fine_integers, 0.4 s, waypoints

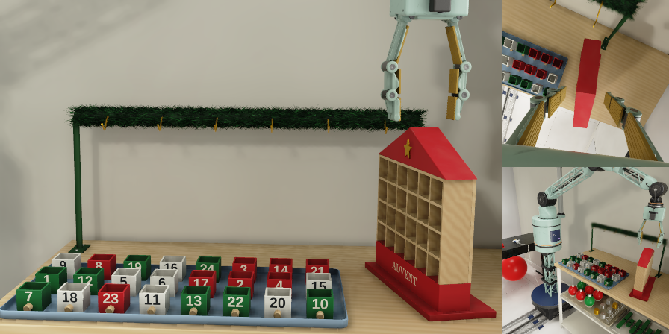R 1053 64 343, 0 0 -100, 97 22 0, 100. Base. Camera 796 -1362 448, -4 99 -15, 100 4 1
105285,6414,34264,-19572,-24569,-28,10045,0,0,0

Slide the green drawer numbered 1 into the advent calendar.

105239,6431,26736,-19682,-24487,-33,10045,-4,-16,0
